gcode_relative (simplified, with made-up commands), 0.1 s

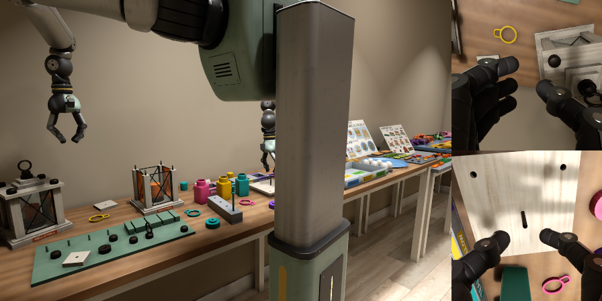R 335 -414 105, -9 2 -100, -99 13 9, 29, tips 0 -26 145, 23 101 131, 0 20 146, -23 101 130. L 577 375 322, 0 0 -100, 3 100 0, 18, tips 0 19 145, 23 -17 146, 0 -17 147, -23 -17 147. Base. Camera -416 543 426, 74 -65 -18, -66 -75 -2

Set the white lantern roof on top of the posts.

T1 G91 G1 X0.0 Y0.0 Z0.0 A0.0 B0.0 C0.0 S29.7
T1 M100 (index) 0.0 0.1 -1.1
T2 G91 G1 X0.0 Y0.0 Z0.0 A0.0 B0.0 C0.0 S17.9
